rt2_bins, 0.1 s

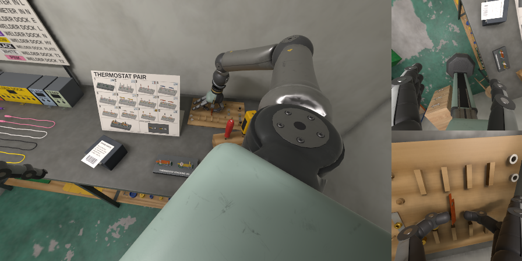R 436 -635 14, 12 6 -99, 87 48 13, 23, tips 0 -21 129, 23 101 131, 0 20 130, -23 103 129. L 398 102 402, 0 0 -100, 0 -100 0, 126, tips 0 76 145, 23 -74 147, 0 -74 147, -23 -74 147. Base. Head -52 52. Camera 100 -62 674, 38 -48 -79, -79 -62 0

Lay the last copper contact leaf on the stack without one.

0 128 128 131 128 128 128 207 128 128 128 128 128 128 128 128 128 128 128 128 128 128 128 128 128 128 0 128 128 128 128 128 128 128 128 128 128 128 128 128 128 128 128 128
